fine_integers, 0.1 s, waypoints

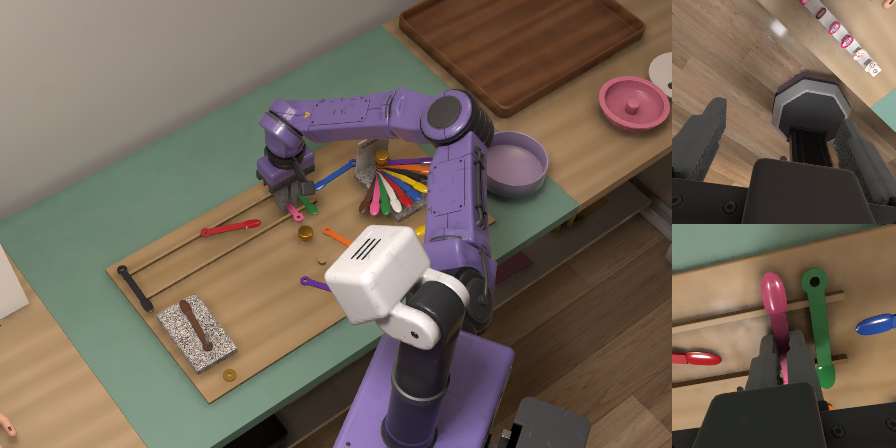R 451 -551 27, 0 0 -100, -52 -85 0, 11. L 520 266 326, 0 0 -100, 0 -100 0, 94. Base. Camera -49 624 1655, 19 -57 -80, -93 -37 4
45051,-55059,2693,30191,-8532,0,1116,52024,26575,32559,-31414,-3,-3,9400,0,0,0

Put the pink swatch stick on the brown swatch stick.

45051,-55050,2703,30194,-8533,17,0,52029,26691,32574,-31417,0,-2,9400,62,2,4
